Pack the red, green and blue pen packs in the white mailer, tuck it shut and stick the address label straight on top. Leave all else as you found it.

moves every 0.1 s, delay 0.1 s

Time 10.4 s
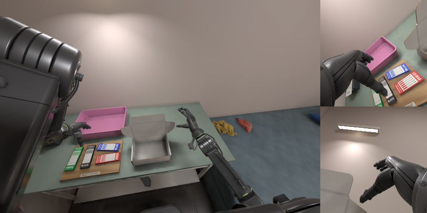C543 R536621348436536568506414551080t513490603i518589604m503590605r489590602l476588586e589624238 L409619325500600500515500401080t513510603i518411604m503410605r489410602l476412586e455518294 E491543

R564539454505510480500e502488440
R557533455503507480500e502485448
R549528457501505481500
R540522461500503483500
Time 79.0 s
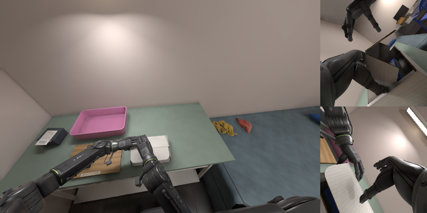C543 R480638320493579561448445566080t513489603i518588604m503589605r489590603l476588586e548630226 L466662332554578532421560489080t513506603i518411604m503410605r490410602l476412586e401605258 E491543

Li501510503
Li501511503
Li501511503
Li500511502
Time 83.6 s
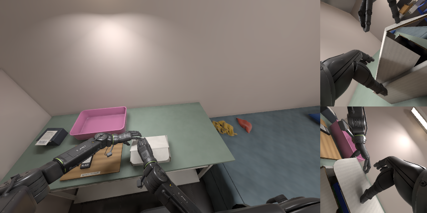C543 R480648320494582557443450565080t512490603i518588604m503589605r489590603l476588586e557632236 L460665345539589523416544468080t513510603i518415606m503410605r490410602l476412586e403600268 E491543

R496507502487491494500 L495517525488490512500
R496507502490491494500e512499538 L496527520490491510500
R497507501492491495500e514498537 L498530511494494507500
R498507501494491495500t502500500e513497533 L501525499
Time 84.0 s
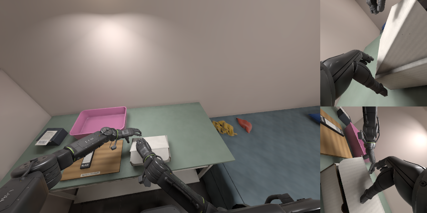C543 R478651320495589545432464564080t512489603i518588604m503589605r489590603l476588586e560632249 L458673352526596514416529454080t513510603i518413605m503410605r490410602l476412586e411599277 E491543

R498507501494491496500 L502516493
R497508502494491496500 L501507492
R497508503495490496500
R497509505497490496500t500501500
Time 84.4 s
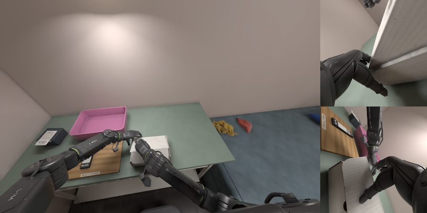C543 R477654321496593538423473558080t514488602i518588604m503589605r489590603l476588586e563631257 L458677351524596514416528453080t513510603i517411604m503410605r490410602l476412586e412600276 E491543

R498508505501490497500t500500499
R498507504506491497500t499500499
R498507503506493498500t498500499
R499508504t498500500 Li502500500
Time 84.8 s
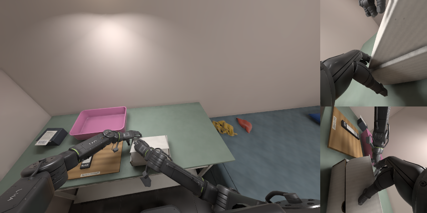C543 R476656322496592540417475549080t516485600i518588604m503589605r489590603l476588586e564630262 L458677350524596514416528453080t513510603i517410604m503410605r490410602l476412586e412600276 E491543

R500508505501498500500t495501500
R501510504t494502501
R501510502502499501500t493503501 Li503501500
R501510499504499501500
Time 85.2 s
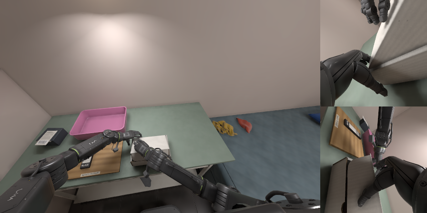C543 R476659324496591540416475548080t515483599i518588604m503589605r489590603l476588586e564629262 L458677350524596514416528453080t513510603i517410604m503410605r490410602l476412586e412600276 E491543

R502509497505499501500t493504501
R502508495506499501500
R502509495507500501500t494504501
R502509495507500501500 Li503501500
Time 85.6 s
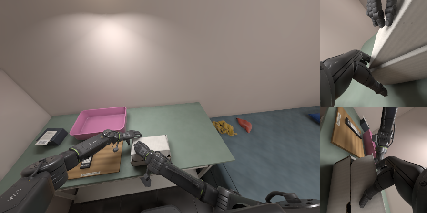C543 R476662323495589546416472546080t511483599i517590604m503589605r489590603l476588586e565630259 L458677351524596514416528453080t513510603i517411604m503410605r490410602l476412586e412600276 E491543

R500509494502503502500 L501501499
R499507493494508504500 L501501501
R497504492488514506500t499503502i503495502 L501501502i503500500
R496503492484517506500t501502501 L500501503
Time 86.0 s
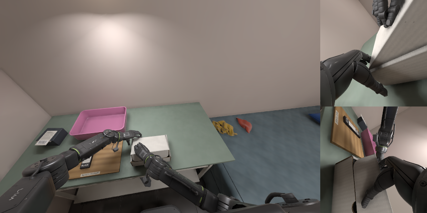C543 R475663321495590543422470554080t508486601i514594602m503590605r489590603l476588586e561632253 L457677351525596514416528453080t513510603i519413605m503410605r490410602l476412586e413601277 E491543

R496502493486514504500t504502502i504492504 L500500503
R498503494491509502500t504502502i504491504 Li501498499
Ri505490504 Li500497499
R500504497498501499500t502502501i505489504m501498501 Li498497499
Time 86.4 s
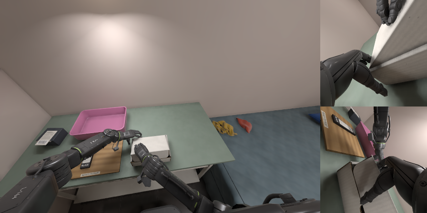C543 R474663319495594533431473567080t511489603i515594602m503591605r489590603l476588586e556632249 L458678352524596514416528454080t513510603i520414605m503410605r490410602l476412586e414601278 E491543

Ri505488504
Ri505486505m501497501 L500499499
Ri505486505
Ri506485505m501497501
Ri506484505m501497501 L501498499
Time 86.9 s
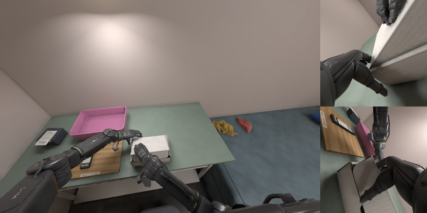C543 R474663319495594533432473568080t512489603i516594602m503591605r489590603l476588586e556632249 L457678352524596514416528454080t513510603i518411604m503410605r490410602l476412586e414601278 E491543

R501505497i505483505m500497501
Ri505483505
Ri505483505
Ri504482505
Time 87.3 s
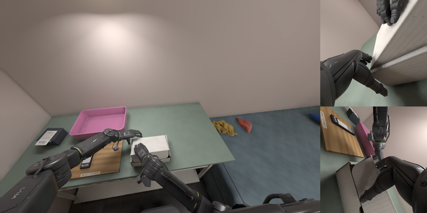C543 R474663319495594533432472567080t512490603i518592603m504589606r489590603l476588586e556632249 L458677352524596514416528454080t513510603i518411604m503410605r490410602l476412586e414601278 E491543

Ri504481505
L500500498
R502504498501495497500i504480505 L500500495500499500500
R503503499503491495500m500498500 L500499492500498500500
R505501501505489494500i503480505m500500499 L500499491
R505501502506488494500m500501499 L500499492
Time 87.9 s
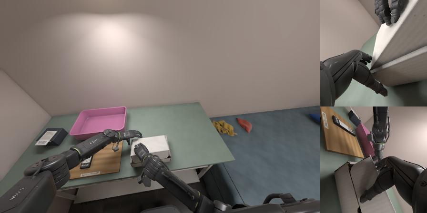C543 R475662319494593536427471562080t512489603i519590604m504587606r489590603l476588586e559632252 L458677351524596514417528452080t513510603i518411604m503410605r490410602l476412586e411600276 E491543

R506500502506488495500i501482504m500502500
R506499502506488495500 L501499497
R505498502506491495500i500487503
R503496502505493496500t496503501i500490502
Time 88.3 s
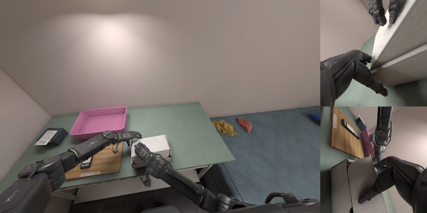C543 R476661321493590543418471549080t516487602i520583606m504590606r489590603l476588586e565631256 L458677349524596514417528452080t513510603i518411604m503410605r490410602l476412586e410600275 E491543

R501495503502495497500t495504501i500492501
R500494505498497498500t495506502i500496501
R499496506496499499500t495507502i501500500
R499498506t496508502i500504499
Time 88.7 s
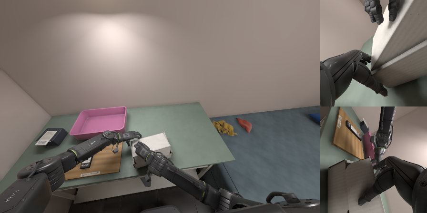C543 R476659322494590544415473545080t513485602i519577608m504590606r489590603l476588586e566630260 L458677349524596514417528452080t513510603i518411604m503410605r490410602l476412586e410600275 E491543

R499500504498500500500t496509503i500506499
R500502503t497510503i500508498 L501500498500500500500
Rt497510503i500509498
Rt497510503i499508498
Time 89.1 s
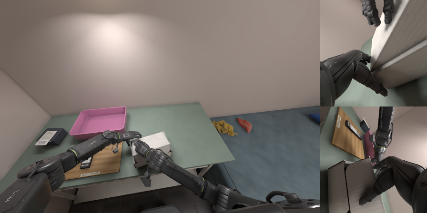C543 R476659323495591541415474546080t512487602i519582606m504590606r489590603l476588586e565630262 L457677349524596514417528452080t513510603i516411604m503410605r490410602l476412586e410600275 E491543

Rt498510503
Li502500500
hold
Rt499509502 Li503500500
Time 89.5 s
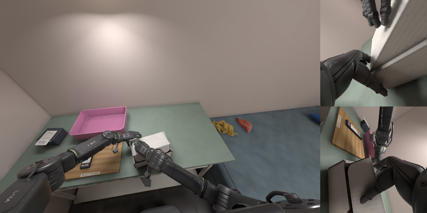C543 R476660323495591541415475546080t511489603i518587605m504590606r489590603l476588586e565630262 L457677349524596514417528452080t513510603i516411604m503410605r490410602l476412586e410600275 E491543

Li503499500
R499502500
R499504500t500508502
R499507500 Li503499500
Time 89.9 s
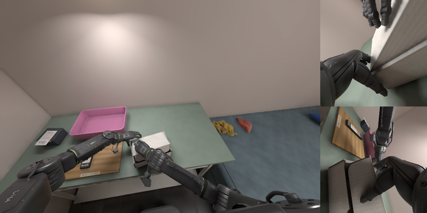C543 R476660323495591541415475546080t511490603i518587605m504590606r489590603l476588586e565630261 L457677349524596514417528451080t513510603i517411604m503410605r490410602l476412586e410600275 E491543

R500508500
R500508499t501508503
R500507499 Li503500500
R500506498t501509503
